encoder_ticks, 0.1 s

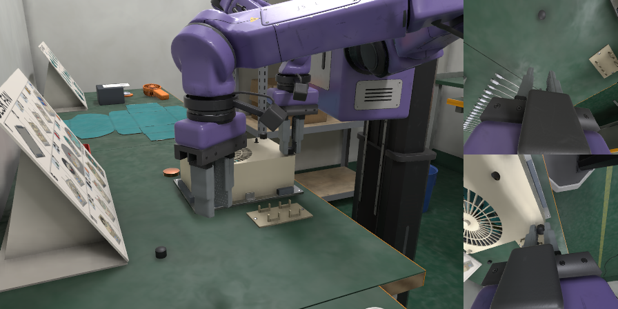R joints 114 -19 79 94 88 84 -9, 248 191 904, 0 0 -100, -100 -3 0, 16. L joints 164 71 7 104 -47 -92 -4, 446 455 918, 0 0 -100, -73 -68 0, 29. Torso joints 694. Base. Camera 508 963 1163, -16 -93 -32, -98 17 -1
3342,1829,2948,3112,3047,3006,1946,16,3919,2861,2129,3234,1514,999,2006,29,694,0,0,2048

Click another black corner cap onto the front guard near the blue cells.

3325,1821,2930,3109,3039,2990,1953,0,3910,2858,2134,3229,1516,1002,2002,29,693,0,0,2048
